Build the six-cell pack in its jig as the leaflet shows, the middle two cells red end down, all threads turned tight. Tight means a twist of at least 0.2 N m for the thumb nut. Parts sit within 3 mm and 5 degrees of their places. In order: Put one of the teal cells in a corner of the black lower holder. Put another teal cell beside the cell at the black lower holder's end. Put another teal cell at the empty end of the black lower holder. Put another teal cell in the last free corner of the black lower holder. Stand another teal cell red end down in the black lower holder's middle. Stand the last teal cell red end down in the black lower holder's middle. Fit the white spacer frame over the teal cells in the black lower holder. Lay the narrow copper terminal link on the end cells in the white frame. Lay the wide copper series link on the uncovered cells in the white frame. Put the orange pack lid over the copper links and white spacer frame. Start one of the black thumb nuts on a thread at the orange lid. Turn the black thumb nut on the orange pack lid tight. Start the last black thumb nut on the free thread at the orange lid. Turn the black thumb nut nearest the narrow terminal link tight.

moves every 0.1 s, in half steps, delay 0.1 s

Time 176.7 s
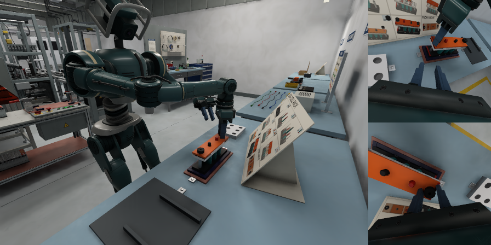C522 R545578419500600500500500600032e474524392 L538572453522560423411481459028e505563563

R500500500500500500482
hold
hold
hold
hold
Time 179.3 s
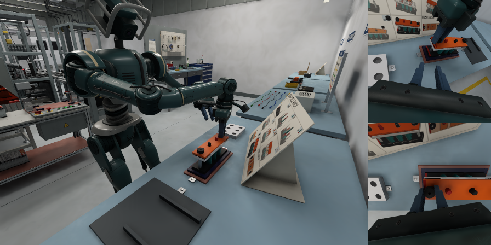C522 R545578419501600500440500420024e474533395 L538572453522560423411481459028e505563563

R500500500502610500500
R500500500502610500500
R500500500502610500500
R500500502502608500500
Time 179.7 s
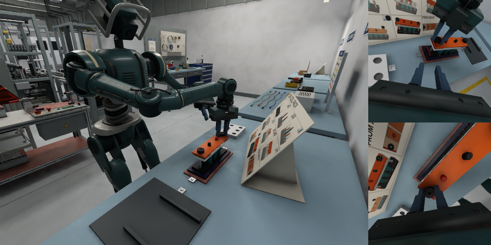C522 R545578419501600500400501491024e474535396 L538572453522560423411481459028e505563563

R500500502502610500500
R500500502502604500500e500516510
R500500502502576500500
R500500502502540500510
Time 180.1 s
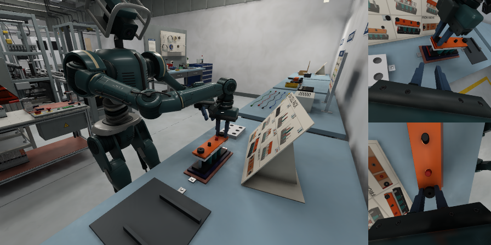C522 R545578419501600499423501563024e474537398 L538572453522560423411481459028e505563563

R500500502502516500508
hold
hold
R500500498500494500500
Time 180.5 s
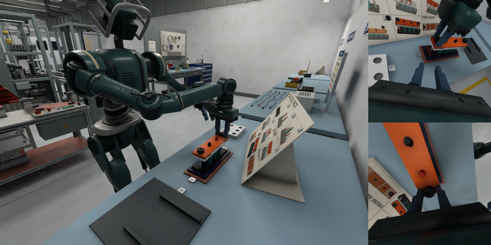C522 R545578419501600500431500572032e474537398 L538572453522560423411481459028e505563563

R500500498500458500500
R500500500500418500500
R500500500500402500500
R500500500500400498500
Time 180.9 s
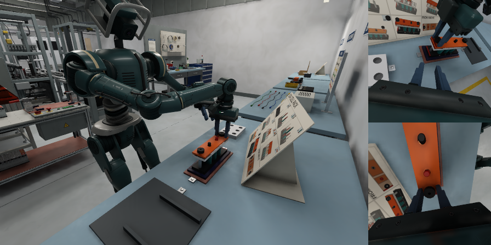C522 R545578419500600500407500538032e474536397 L538572453522560423411481459028e505563563

R500500500500400498500
R500500500500398500500
R502500500500398500500
R500500500500398500500
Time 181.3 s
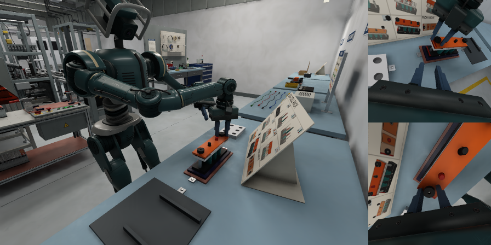C522 R545578419500600500407501463032e474533395 L538572453522560423411481459028e505563563

R500500498500400498500
R500500500500400498500e499498496
R500500500500400500500
R500502502500398500500
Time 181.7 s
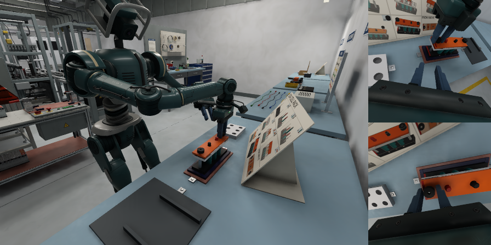C522 R545578419501600500459500409032e474532394 L538572453522560423411481459028e505563563

R500500500500398498500
R500500500500398498500
R502500500500400500500
R500500500500400500500
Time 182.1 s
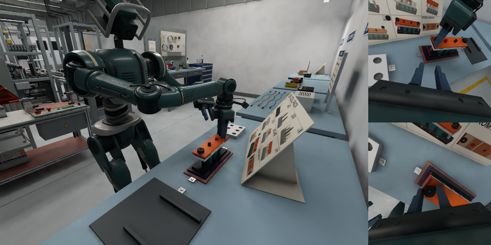C522 R545578419501600500534500406032e474529393 L538572453522560423411481459028e505563563

R500500500500398500500
R500500500500398500500
R500500500500398500500
R500500500500404498500
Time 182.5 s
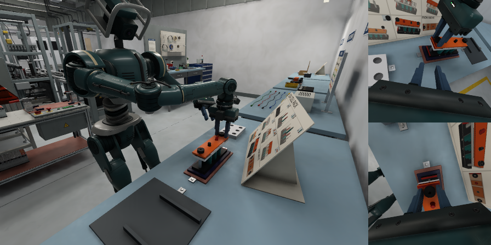C522 R545578419500600500590500456032e474527393 L538572453522560423411481459028e505563563

R500500500500434498500
R500500498500466500500
hold
R500500500500498500500
